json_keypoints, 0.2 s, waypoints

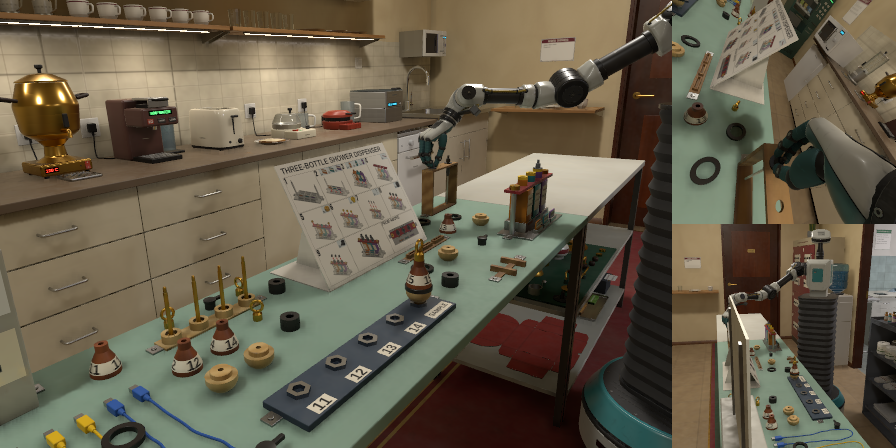R 589 -539 169, 4 0 -100, 100 0 4, 6, tips 15 36 125, 24 58 126, 6 57 125, -10 41 65, -21 39 59. Base. Camera 1457 830 459, -34 -89 -29, -93 37 -3
{"arm": {"points": [583.5, -539.1, 288.6, 575.5, -539.3, 168.1, 601.9, -539.3, 169.3], "thumb": [15.2, 36.2, 124.7], "index": [23.8, 58.2, 125.5], "middle": [6.5, 56.8, 125.4], "ring": [-9.9, 40.7, 64.8], "little": [-21.4, 38.9, 58.9]}, "base": [0.0, 0.0, 0.000]}

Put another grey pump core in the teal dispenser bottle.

{"arm": {"points": [583.7, -538.9, 294.6, 579.0, -539.0, 174.3, 599.0, -539.0, 175.2], "thumb": [16.2, 46.7, 121.8], "index": [23.2, 54.0, 123.8], "middle": [6.3, 52.5, 123.5], "ring": [-9.9, 40.7, 62.3], "little": [-20.2, 38.8, 56.4]}}
